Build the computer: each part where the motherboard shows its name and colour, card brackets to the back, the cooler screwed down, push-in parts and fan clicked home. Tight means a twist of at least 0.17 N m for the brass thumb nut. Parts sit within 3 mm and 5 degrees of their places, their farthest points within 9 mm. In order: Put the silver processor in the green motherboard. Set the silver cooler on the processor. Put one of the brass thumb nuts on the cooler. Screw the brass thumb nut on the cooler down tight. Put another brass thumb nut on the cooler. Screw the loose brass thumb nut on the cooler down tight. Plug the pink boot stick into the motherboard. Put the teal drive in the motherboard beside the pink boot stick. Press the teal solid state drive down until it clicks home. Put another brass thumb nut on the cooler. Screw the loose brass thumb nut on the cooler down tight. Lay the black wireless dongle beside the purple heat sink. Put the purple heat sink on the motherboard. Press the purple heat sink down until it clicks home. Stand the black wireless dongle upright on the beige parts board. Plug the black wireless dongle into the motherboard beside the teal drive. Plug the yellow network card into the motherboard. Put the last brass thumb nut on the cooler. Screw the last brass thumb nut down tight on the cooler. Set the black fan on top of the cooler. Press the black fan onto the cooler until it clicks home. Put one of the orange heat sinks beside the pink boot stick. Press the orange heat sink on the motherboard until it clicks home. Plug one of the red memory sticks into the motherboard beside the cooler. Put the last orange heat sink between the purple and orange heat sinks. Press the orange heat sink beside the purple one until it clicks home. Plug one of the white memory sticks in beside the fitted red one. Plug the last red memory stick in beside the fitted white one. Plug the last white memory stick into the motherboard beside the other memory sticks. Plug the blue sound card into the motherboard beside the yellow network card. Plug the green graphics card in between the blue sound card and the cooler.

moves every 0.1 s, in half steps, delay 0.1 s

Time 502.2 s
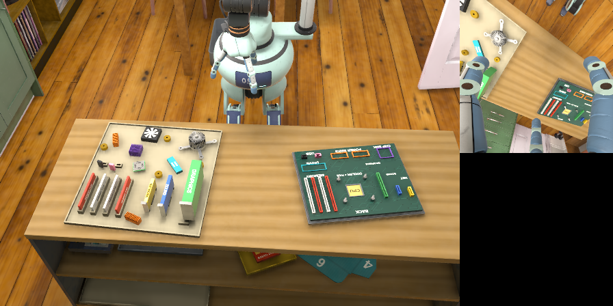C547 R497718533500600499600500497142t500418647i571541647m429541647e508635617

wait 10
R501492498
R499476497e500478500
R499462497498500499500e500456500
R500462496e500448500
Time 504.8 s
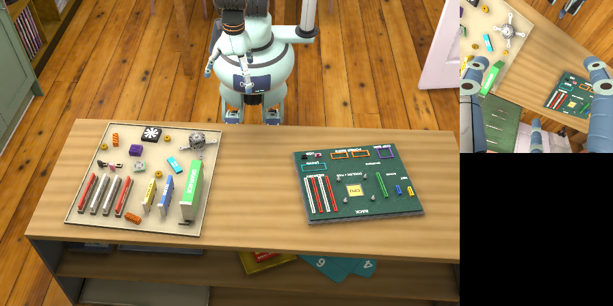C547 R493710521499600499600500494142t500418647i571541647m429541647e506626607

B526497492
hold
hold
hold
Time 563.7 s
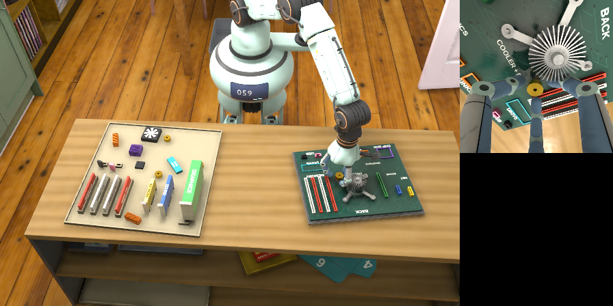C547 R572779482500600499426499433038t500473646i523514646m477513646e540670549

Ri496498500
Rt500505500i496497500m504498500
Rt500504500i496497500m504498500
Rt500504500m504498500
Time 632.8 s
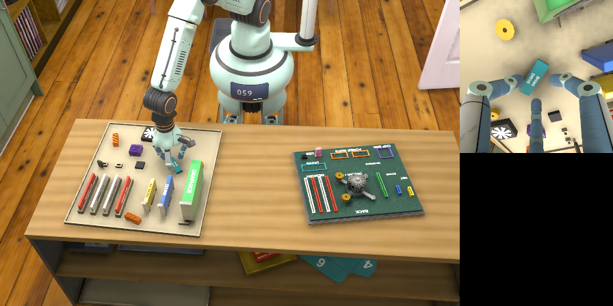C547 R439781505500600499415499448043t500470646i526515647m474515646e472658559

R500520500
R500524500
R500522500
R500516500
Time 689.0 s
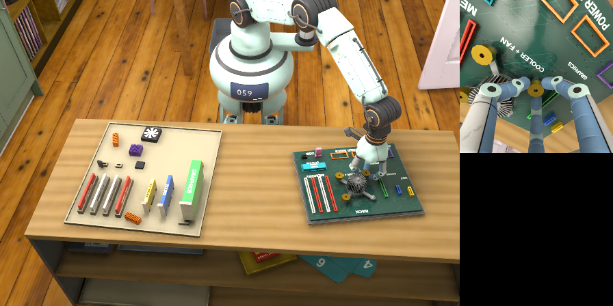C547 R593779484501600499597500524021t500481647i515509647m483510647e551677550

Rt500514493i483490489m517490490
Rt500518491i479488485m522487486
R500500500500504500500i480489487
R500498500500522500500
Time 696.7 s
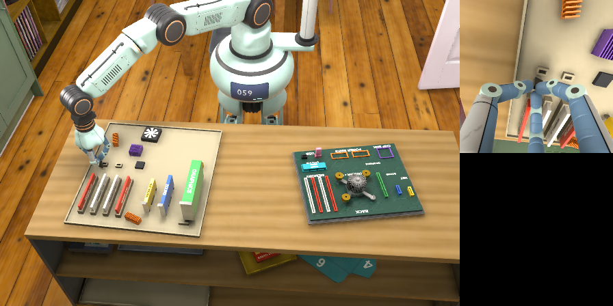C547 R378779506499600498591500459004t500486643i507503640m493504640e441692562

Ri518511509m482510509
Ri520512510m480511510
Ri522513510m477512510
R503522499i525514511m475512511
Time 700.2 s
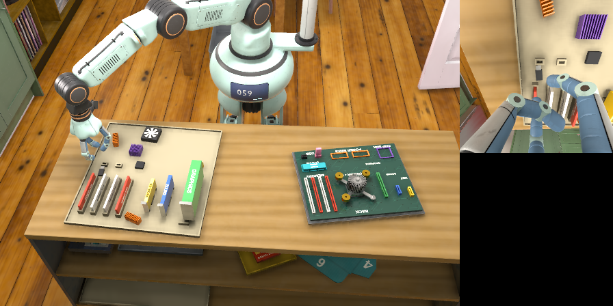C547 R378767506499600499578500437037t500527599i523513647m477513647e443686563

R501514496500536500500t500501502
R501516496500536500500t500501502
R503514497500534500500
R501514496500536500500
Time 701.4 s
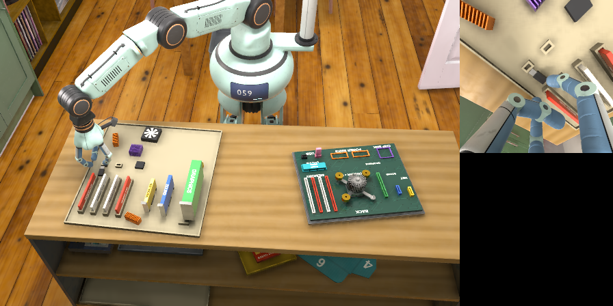C547 R379776503500600500508500400038t500529602i523513647m477513647e442693560

R500518500500514500500
R501510498
hold
hold
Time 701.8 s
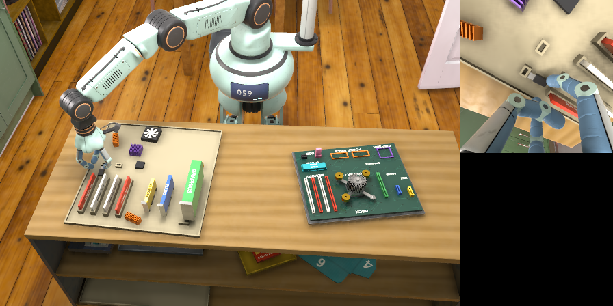C547 R380779503500600500496500400038t500529602i523513647m477513647e442695560

hold
R500508500
R498518499499500502500
R498526499
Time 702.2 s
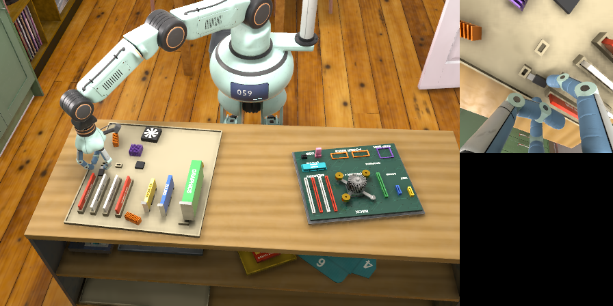C547 R380780503500600500496500400038t500529602i523513647m477513647e442695560

R500528500
R500526500
R500518500
R500510500
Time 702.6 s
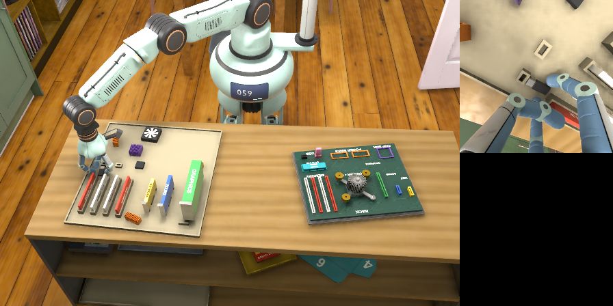C547 R379786503499600500496500400038t500529602i523513647m477513647e441698559

hold
hold
hold
Ri494497501m507496500
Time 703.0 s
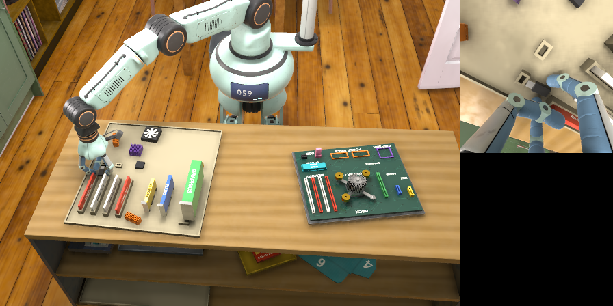C547 R379787503499600500496500400038t500529602i523513647m477513647e441699559

Ri490494497m510494497
Ri489494496m510494496
R500500500500498500500i488493494m511494495
Ri490494495m510494496
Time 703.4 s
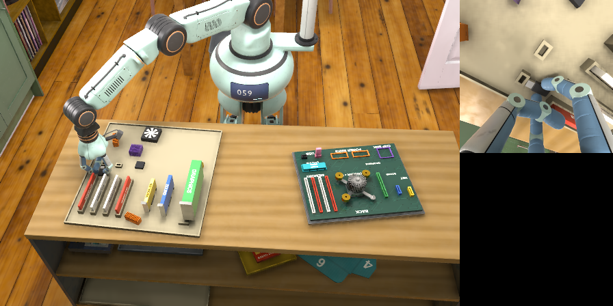C547 R379787503499600500496500400025t500529602i515508645m485508644e441699559

Ri489495495
Ri489497495m510496496
Rm511497495
Ri489498495
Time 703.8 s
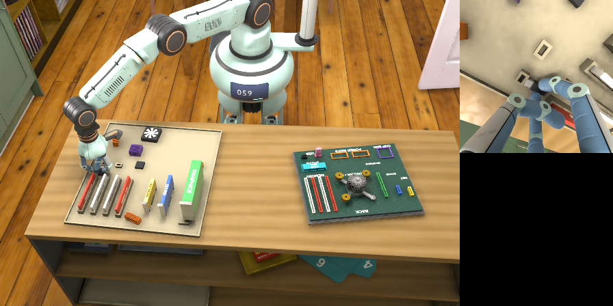C547 R379786503499600500497499400022t500529602i513505644m487506644e441699559

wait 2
R499490502
R501480503500502500500
R506470502500510500500
R510466502500518500500
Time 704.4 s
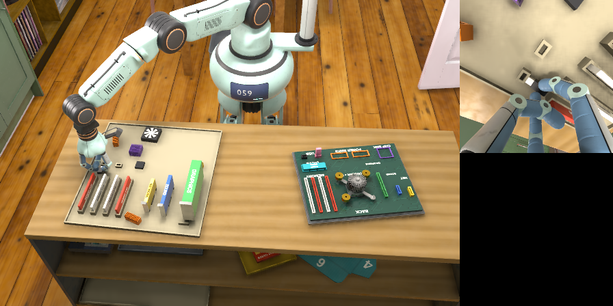C547 R380784503499600499495499400021t500529602i512505644m487506644e442697560

R512474503500528500500
R512482503500536500500
R512486503500538500500
R514490503501538498500
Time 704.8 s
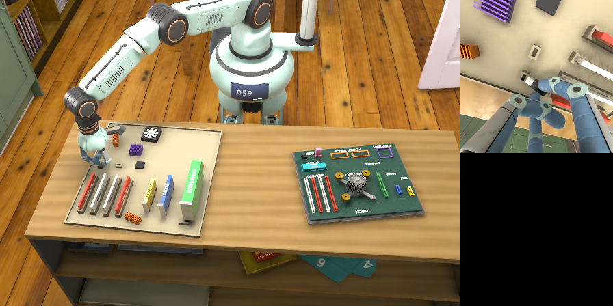C547 R382778504499600500473499404021t500529602i512505644m487505644e443690560

R514492503501538498500
R514494503500538500500
R516494504502538501500
R517494505502540501500
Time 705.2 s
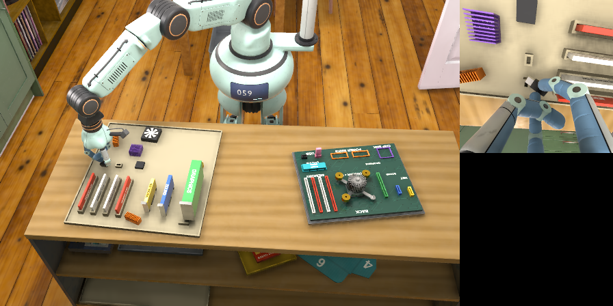C547 R385777504499600500447499415021t500529602i512505644m487505644e445686560

R516496504500538500500
R516496504501538498500
R517498505501538498500
R516498502500538500500
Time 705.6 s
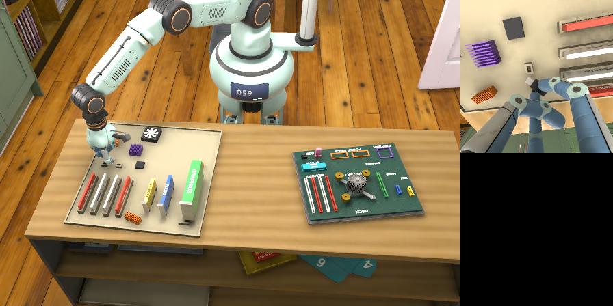C547 R389776505500600501424500435021t500529602i512505644m487505644e447681561

R516498502500538500500
R517498505500538500500
R517498505500538500500
R517500505500538500500
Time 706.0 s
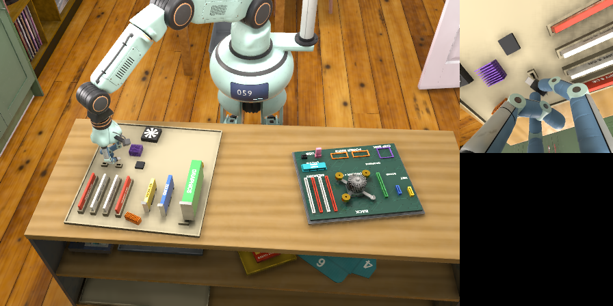C547 R393775506500600500409500459021t500529602i512505644m487505644e449678561

R517502505500538500500
R516500504500538500500
R516500504501538498500
R517500505501538498500
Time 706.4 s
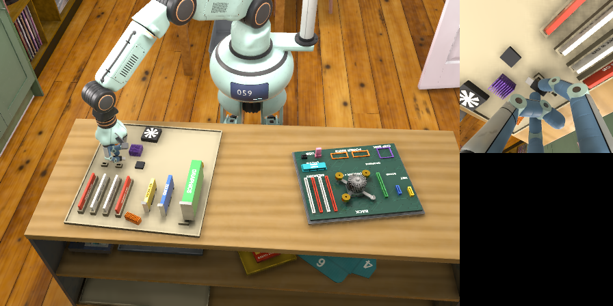C547 R396776507500600500401500487021t500529602i512505644m487505644e451674561

R517500505500538500500
R516502504500538500500
R517502505500540500500
R518502503500538500500
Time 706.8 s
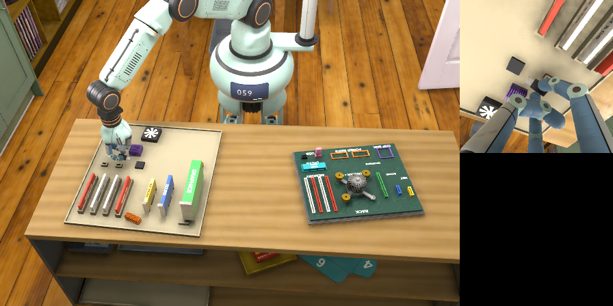C547 R400776508501600500401501516021t500529602i512505644m487505644e453671562

R516502502500538500500
R516504504500538500500
R516506504500538500500
R517506505500538500500
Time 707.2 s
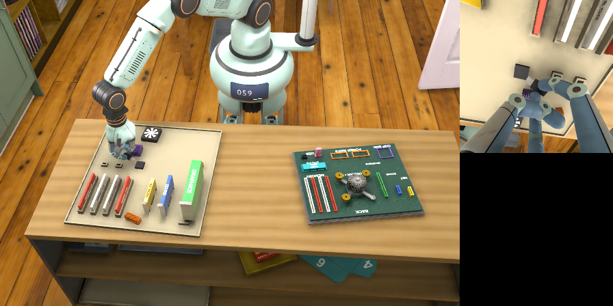C547 R403777508501600499410501544021t500529602i512505644m487505644e454669562

R516506504500538500500
R516506504500538500500
R514510503500538500500
R514514503500536500500
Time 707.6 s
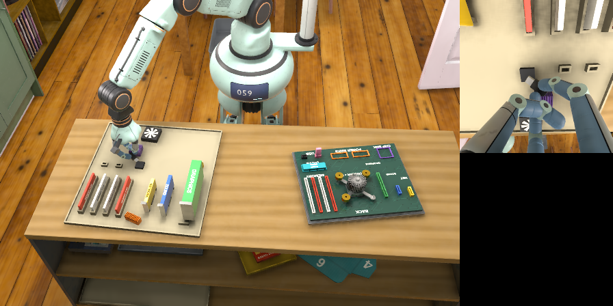C547 R407778509500600499426501568021t500529602i512505644m487505644e456667562

R510518502500526500500
R507518503500516500500
R504512501
hold
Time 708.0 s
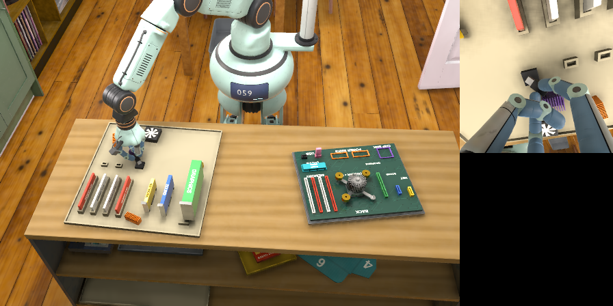C547 R409782510500600499440501580021t500529602i512505644m487505644e456667562

hold
R497498501496498490500
R496494500489496479500
R494492500486494475500
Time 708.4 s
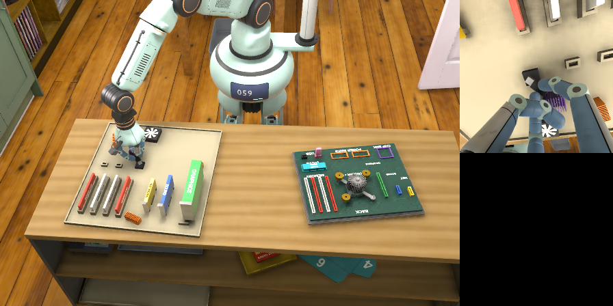C547 R409782510506600496439506579021t500529602i512505644m487505644e455668562

R496494499488494476500
R498496499491496484500
hold
hold
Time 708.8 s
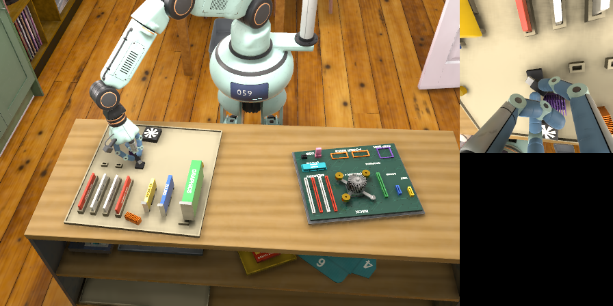C547 R409780509519598489438521576021t500529602i512505644m487505644e450671564

hold
R501508503496500505500
R501514503492500510500
R501514503493500508500
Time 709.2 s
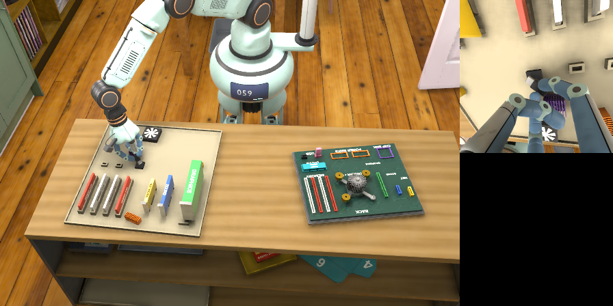C547 R409782510517598487437521575021t500529602i512505644m487505644e450670565

R501512503
R499508502
hold
hold
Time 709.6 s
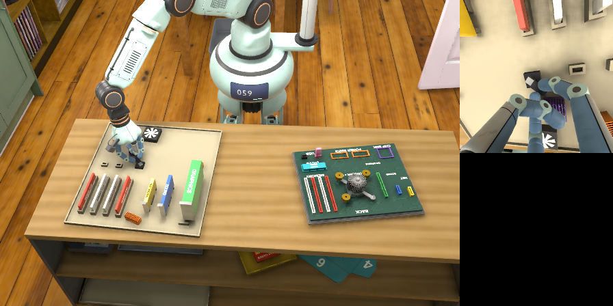C547 R409783510515598485437521575021t500529602i512505644m487505644e451669565

hold
Rt500499498i506503499m494503499
Rt500499499
hold
Rt500500501i507505501m492505501
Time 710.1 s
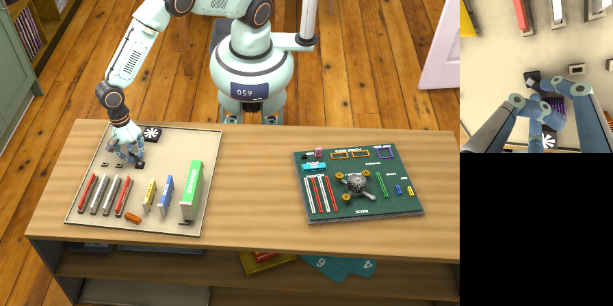C547 R409783510515598485437521575026t500528601i516507642m483507643e451669565

Ri506505503m495505503
Rt500500498i504504503m497504503
Rm500502502
Ri500501502
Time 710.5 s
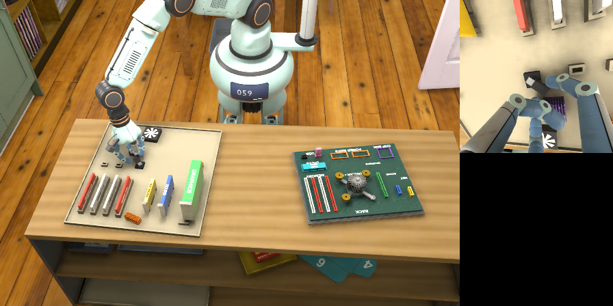C547 R409783510515598485437521575036t500528601i522512645m477512646e451669565

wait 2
R500492500
R500482500t500500501
R500466500t500500502
R501456498
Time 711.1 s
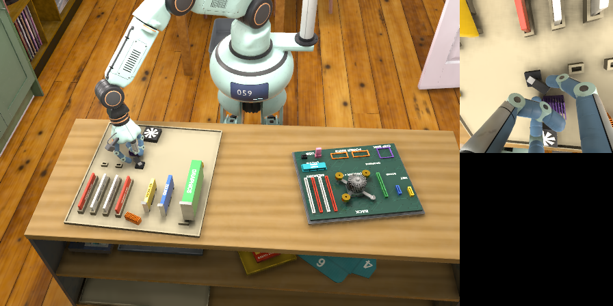C547 R409782510515598485437521575036t500528599i522512647m478512646e451668566

R501462498t500500502
R500476500
R500488500
hold
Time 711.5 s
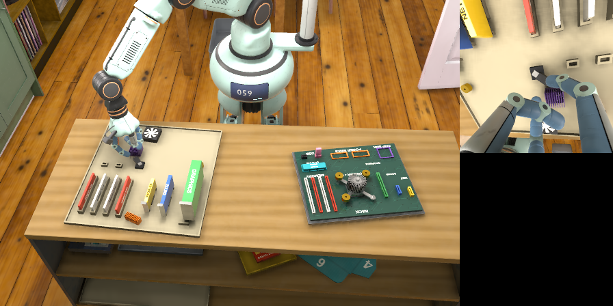C547 R409774510515598485437521575036t500528602i522512647m478512646e453664567

hold
hold
R497500507502494501500t500473533i504502500m496503501
R495500513503484503500t500442543i510506500m489506501
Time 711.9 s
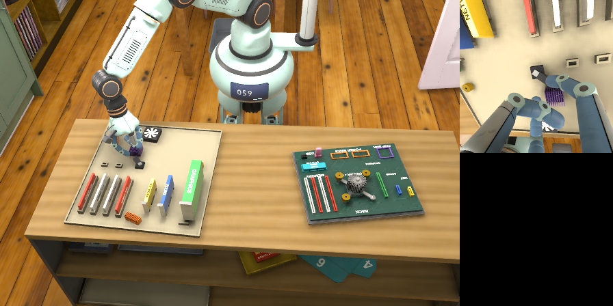C547 R409773510515598485437521575036t500528602i522512647m478512646e453664567

R493500519504476506500t500444537m490506500
R494500521506470507500t500458517
R493500523507468509500t500481504
R491500522505468509500
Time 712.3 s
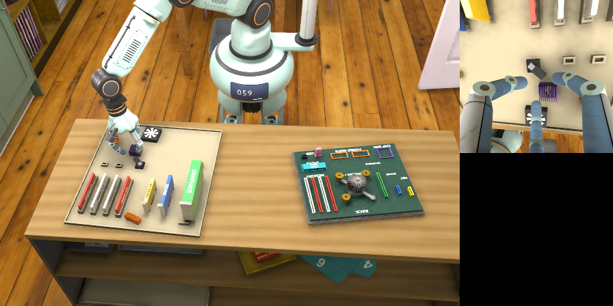C547 R407773514513599490425516564050t500472645i531518647m469518647e453664568

R493500523505468509500t500496500
R493500523505468509500
R493500523503468508500
R494502521503468510500
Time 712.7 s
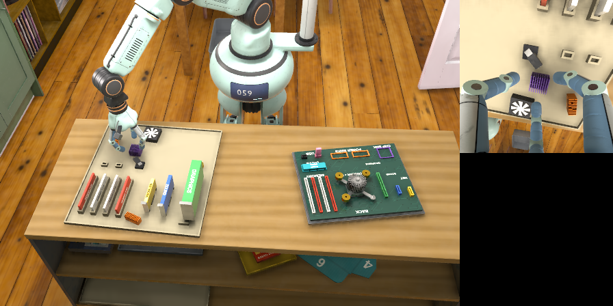C547 R406774519508600497411509544057t500463646i532518647m468518646e454662568

R495508519503468510500
R497514514501470509500
R499518508502474507500
R499516502502482505500
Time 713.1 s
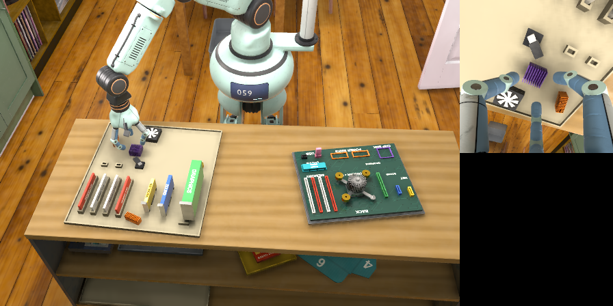C547 R404775523502600499402502522057t500463646i532518647m468518646e455660569

R500510500501490503500
hold
R500500500
hold
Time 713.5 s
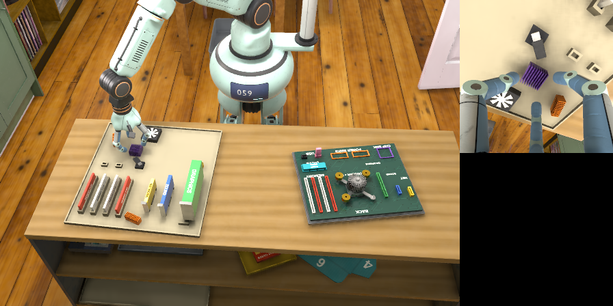C547 R404778523499600500401499512057t500463646i532518647m468518646e455661569

R500502500
R500508500499502502500
R500516500
R501526498
R501532498498500499500
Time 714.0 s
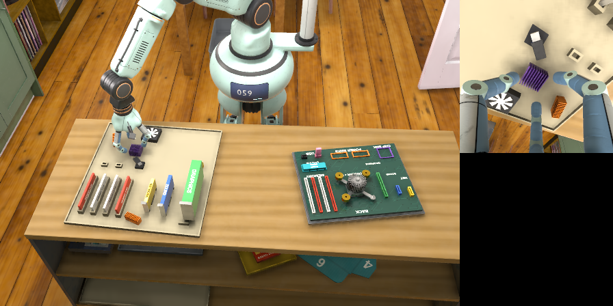C547 R404779523498600500401498513057t500463646i532518647m468518646e455661568

R500530500
R499520502
hold
R500502500
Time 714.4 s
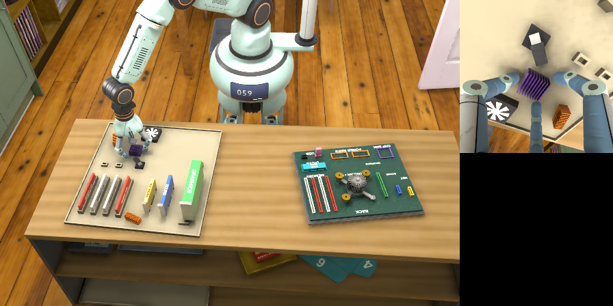C547 R404785523499600499401499513057t500463646i532518647m468518646e453665567

hold
hold
Rt500505500i495497500m504498500
hold
Rt500505500m504498500
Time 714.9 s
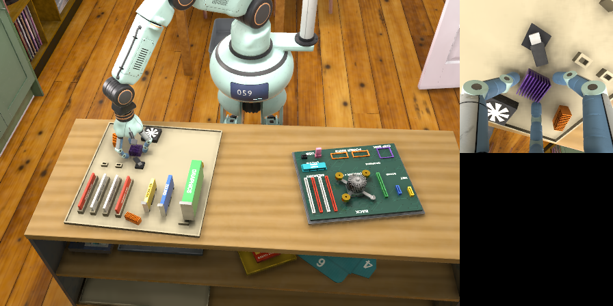C547 R404785523499600499401499513054t500465646i530517647m469518646e453665567

Rt500505500i495497500m504498500
Rt500505500i495497500m504498500
Rt500505500i495497500m504498500
Rt500501500i498499499m501499500
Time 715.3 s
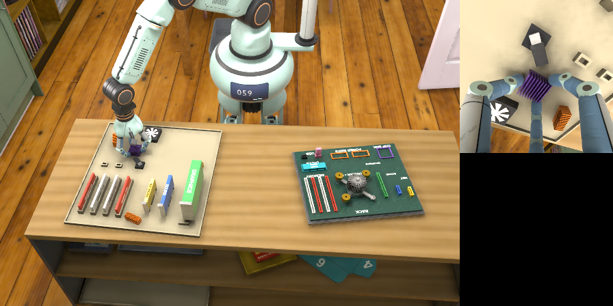C547 R404785523499600499401499513043t500471647i525514647m473516647e453665567

Rt500503498i494497497m505497498
Rt500504498m506496498
R500490500t500505499i493497498m507496498
R500476500t500505499
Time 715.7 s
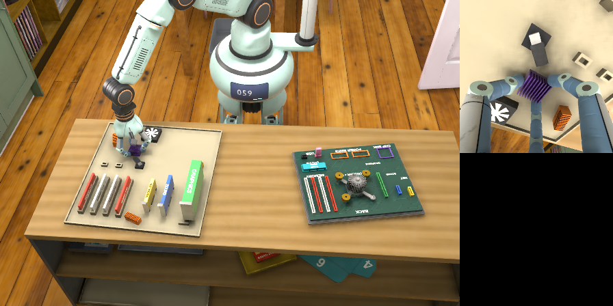C547 R404785523499600499401499513042t500471646i524514646m474515646e453664567

R502458501
R506444500
R522444498
R542454497
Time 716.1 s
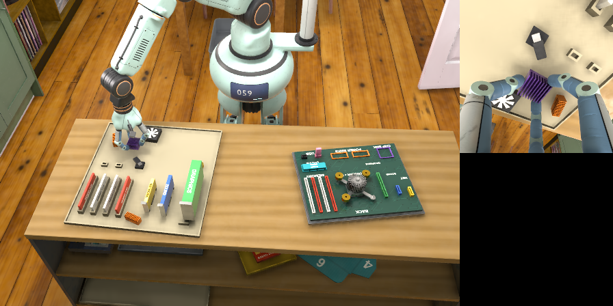C547 R405775523498600499401499514041t500472646i524514647m474515646e456660569

R571470496
R593486494500498500500
R605494494500496500500
R609494496
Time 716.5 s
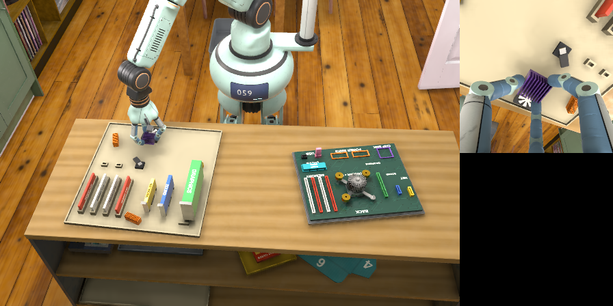C547 R422770522498600499401498513041t500472646i524514647m474515646e465651571

R609496496501496498500
R610496494501496498500
R607496495501496498500
R609498496i494496498m507498498
